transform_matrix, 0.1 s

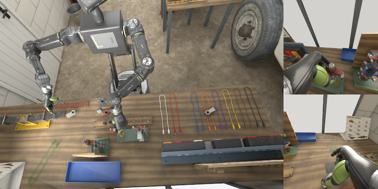R 520 -371 208, 25 36 -90, 83 -56 0, 55, tips 15 -1 124, 15 95 125, 7 43 74, -10 40 66, -21 39 59. L 709 52 213, 24 -39 -89, -85 -52 0, 14, tips 14 -26 124, 15 -66 125, 6 -45 63, -10 -43 56, -22 -42 51. Base. Camera 908 307 1167, -41 -8 -91, 5 99 -11
right matrix: 0.500 0.829 0.249 0.520 0.745 -0.559 0.364 -0.371 0.441 0.003 -0.897 0.208; gripper: 0.055; thumb: 0.015 -0.001 0.124; index: 0.015 0.095 0.125; middle: 0.007 0.043 0.074; ring: -0.010 0.040 0.066; little: -0.021 0.039 0.059
left matrix: 0.464 -0.852 0.243 0.709 -0.758 -0.523 -0.389 0.052 0.458 -0.004 -0.889 0.213; gripper: 0.014; thumb: 0.014 -0.026 0.124; index: 0.015 -0.066 0.125; middle: 0.006 -0.045 0.063; ring: -0.010 -0.043 0.056; little: -0.022 -0.042 0.051
base: 0.000 0.000 0.000

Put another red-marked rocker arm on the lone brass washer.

right matrix: 0.501 0.829 0.249 0.520 0.745 -0.559 0.363 -0.372 0.440 0.004 -0.898 0.208; little: -0.021 0.039 0.060
left matrix: 0.464 -0.852 0.243 0.709 -0.758 -0.524 -0.389 0.051 0.459 -0.004 -0.889 0.171; gripper: 0.000; thumb: 0.016 -0.043 0.120; index: 0.018 -0.050 0.120
